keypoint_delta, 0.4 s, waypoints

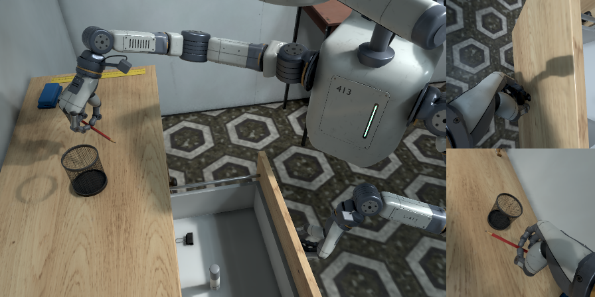R -342 605 680, 0 100 0, -56 0 -83, 0, tips 18 36 106, 20 52 108, 7 45 63, -10 43 56, -22 42 51. L 179 825 485, -82 47 33, -13 -71 69, 20, tips 18 -29 124, 23 -63 126, 3 -64 126, -12 -56 122, -28 -58 109. Camera 909, 0 71 71, 100 0 0

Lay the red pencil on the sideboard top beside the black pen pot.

R485538497499501500499501500t500503499i500497498m500499504r500499502l501499502 L503500499503512490500491510t502473490i497517494m501510496r500500500l500500500
